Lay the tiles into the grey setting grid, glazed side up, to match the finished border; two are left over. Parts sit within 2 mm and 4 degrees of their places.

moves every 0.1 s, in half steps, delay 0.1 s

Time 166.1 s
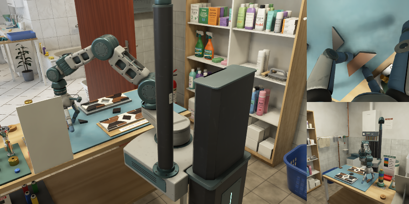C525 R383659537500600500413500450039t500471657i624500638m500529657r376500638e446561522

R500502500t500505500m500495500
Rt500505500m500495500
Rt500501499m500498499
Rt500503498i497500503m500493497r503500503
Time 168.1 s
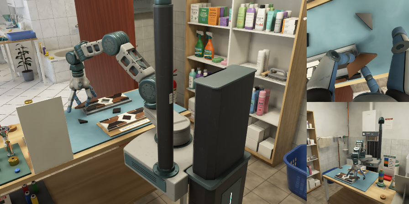C525 R397648575501600500413501550029t500476658i609500650m500524657r392500650e455561538

R528504571502558501500
R520516551500540500500
R512524531500524500500
R505518513502512501500
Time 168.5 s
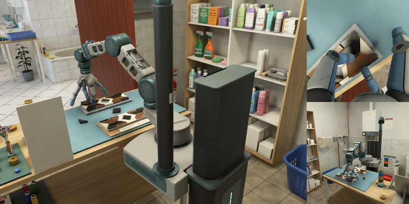C525 R403651589500600499439501579029t500476658i609500650m500524657r392500650e456564545

hold
R500500500
hold
hold
R500500500
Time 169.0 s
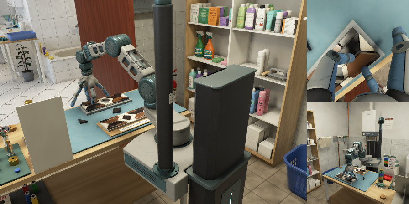C525 R403652590500600500441500581029t500476658i609500650m500524657r392500650e456565546

R500502500
hold
R501502498
R501502498
hold
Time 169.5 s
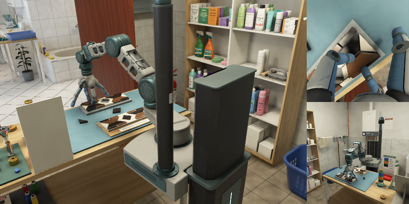C525 R403653590500600500441500581029t500476658i609500650m500524657r392500650e456565546

hold
Rt500502499m500497499
Rt500499500m500499500
Rt500498500m500502500
Rt500496500m500504500
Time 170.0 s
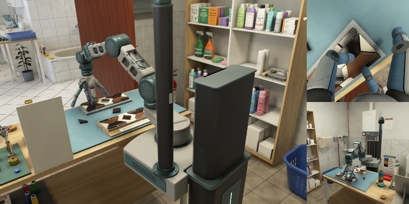C525 R403653590500600500441500581031t500475658i609500650m500525658r392500650e456565546

hold
Rt500497500i507500495r492500495
Ri510500493r488500492
Ri510500493r487500491
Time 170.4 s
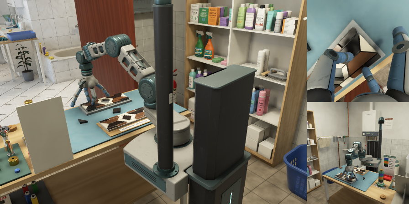C525 R403653590500600500441500581038t500471658i612500648m500528658r388500648e456565546

R500492500i508500494r491500493
R500480500i506500495r495500495
R506476499500502500500t500494500i505500496m500506500r497500497
R513482495500504500500
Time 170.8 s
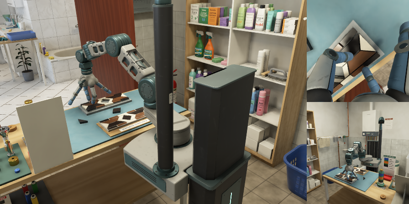C525 R403650590500600500441500581039t500471658i621500640m500529658r378500640e457565546

R531490488498510499500
R550496479498514499500r499500499
R570498471500520500500
R584498464500524500500
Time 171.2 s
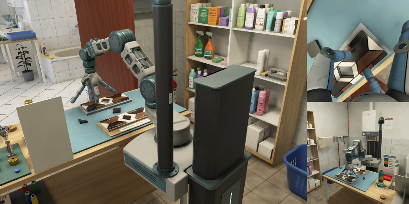C525 R411649587500600500448500585050t500465658i624500638m500534658r376500639e462559544

R591498462500526500500
R592500460498526499500
R587508464498526499500
R576520469498522499500
